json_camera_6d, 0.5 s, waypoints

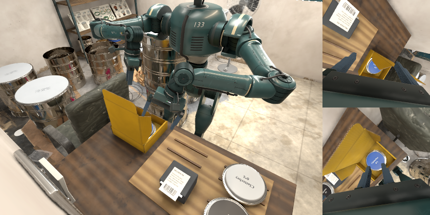R -152 -128 821, -19 82 53, -32 -57 76, 29. L -10 46 666, -39 73 57, -90 -43 -6, 110. Base. Camera 763, -3 -75 -66
{"right": {"position": [-0.152, -0.128, 0.821], "rotation": [-0.926, 0.025, -0.378, -0.325, -0.566, 0.758], "gripper": 0.029}, "left": {"position": [-0.010, 0.046, 0.666], "rotation": [-0.202, 0.534, -0.821, -0.900, -0.432, -0.060], "gripper": 0.110}, "base": [0.000, 0.000, 0.000]}

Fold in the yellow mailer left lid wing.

{"right": {"position": [-0.186, -0.116, 0.764], "rotation": [-0.745, 0.137, -0.653, -0.629, -0.470, 0.619], "gripper": 0.029}, "left": {"position": [-0.010, 0.045, 0.666], "rotation": [-0.202, 0.533, -0.821, -0.900, -0.432, -0.059], "gripper": 0.110}, "base": [0.000, 0.000, 0.000]}
